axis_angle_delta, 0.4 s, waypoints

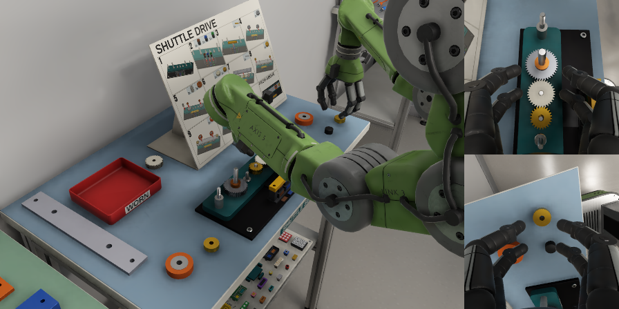R 384 -374 932, 0 0 -100, -97 26 0, 40, tips 18 -28 146, 18 28 147, -18 28 147, -18 -28 147. L 433 -91 934, 0 -60 -80, -100 1 0, 53, tips 18 35 147, 18 -35 147, -18 -35 147, -18 35 146. Base. Camera 37 637 1530, 45 -67 -59, -82 -57 2

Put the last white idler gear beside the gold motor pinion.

right position: 0.0 0.0 0.0; gripper: 4.0; thumb: 0.0 0.0 0.0; index: 0.0 0.0 0.0; middle: 0.0 0.0 0.0; ring: 0.0 0.1 0.0
left position: 2.7 2.8 3.9; rotation: 0.30 -0.01 0.95 4.5; gripper: 5.3; thumb: 0.0 -0.1 0.0; index: 0.0 0.0 0.0; middle: 0.0 0.0 0.0; ring: 0.0 0.0 0.0
base: 0.0 0.0 0.0
